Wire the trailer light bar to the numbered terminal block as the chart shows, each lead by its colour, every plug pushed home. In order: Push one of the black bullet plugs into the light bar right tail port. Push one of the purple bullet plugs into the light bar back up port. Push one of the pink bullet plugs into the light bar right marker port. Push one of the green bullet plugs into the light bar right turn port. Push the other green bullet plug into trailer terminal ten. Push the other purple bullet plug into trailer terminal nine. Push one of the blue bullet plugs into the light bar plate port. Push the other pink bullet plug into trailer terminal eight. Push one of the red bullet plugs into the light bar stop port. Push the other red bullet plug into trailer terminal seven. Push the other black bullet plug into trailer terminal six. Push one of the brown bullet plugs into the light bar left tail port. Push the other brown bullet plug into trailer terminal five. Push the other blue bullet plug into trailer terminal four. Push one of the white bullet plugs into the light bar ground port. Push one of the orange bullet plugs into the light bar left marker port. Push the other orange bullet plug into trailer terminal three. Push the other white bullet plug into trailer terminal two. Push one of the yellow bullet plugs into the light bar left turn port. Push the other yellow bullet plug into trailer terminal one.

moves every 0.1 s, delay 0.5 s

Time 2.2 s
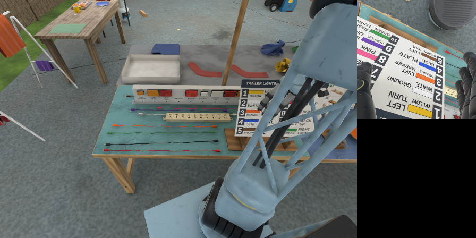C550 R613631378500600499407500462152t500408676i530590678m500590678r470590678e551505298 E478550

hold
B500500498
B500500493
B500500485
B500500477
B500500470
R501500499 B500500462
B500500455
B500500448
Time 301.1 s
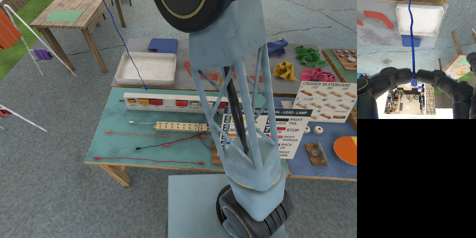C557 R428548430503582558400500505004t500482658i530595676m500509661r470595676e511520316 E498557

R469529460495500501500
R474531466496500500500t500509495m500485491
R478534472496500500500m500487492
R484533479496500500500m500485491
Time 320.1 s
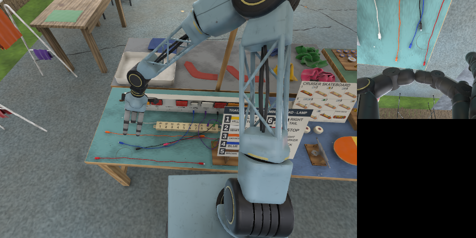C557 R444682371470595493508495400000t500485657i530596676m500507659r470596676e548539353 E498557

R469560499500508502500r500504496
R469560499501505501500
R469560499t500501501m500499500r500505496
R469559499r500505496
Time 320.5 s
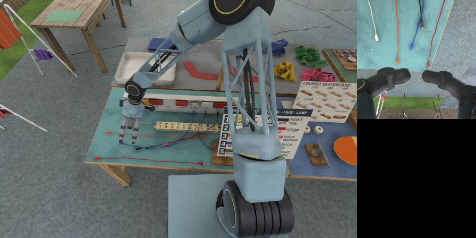C557 R436697370468595495501495400020t500477657i530621660m500521660r470620661e535545357 E498557

R473554500
R478544500r500501499
R487525500501501501500r500501499
hold
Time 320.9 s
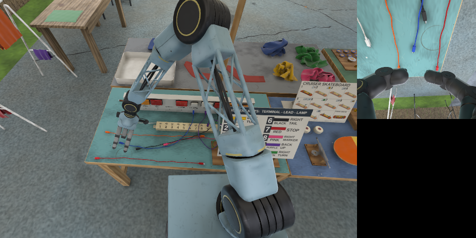C557 R424721370466594498489494401025t500475657i530624657m500523660r470621661e514560362 E498557

hold
R501499500
hold
R499511500
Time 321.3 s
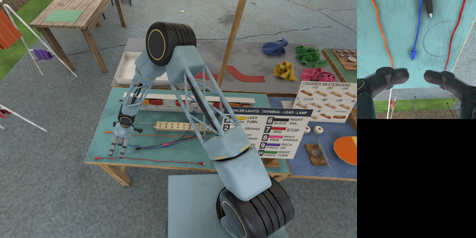C557 R414742370466594499489494401023t500476658i530624657m500522660r470624658e495577363 E498557

R499527501500501500500
R498540501
R497544501500501500500
R496537500
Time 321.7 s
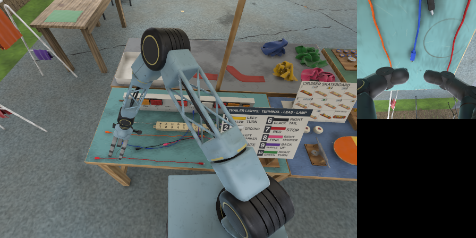C557 R412744370465594499488495401023t500476658i530624657m500522660r470623658e492578362 E498557

R493526500501501500500
R492513501
hold
hold
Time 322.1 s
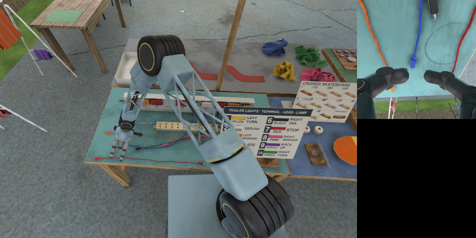C557 R412754370465594499487495401023t500476658i530624657m500522660r470623658e488585362 E498557

hold
R500501499
R500502499
Rt500499501
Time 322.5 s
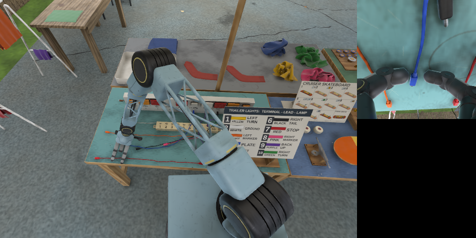C557 R409765370466594500486495401022t500476658i530624657m500522660r470623658e482595362 E498557

R500503500
hold
hold
Rt500502501m500496500
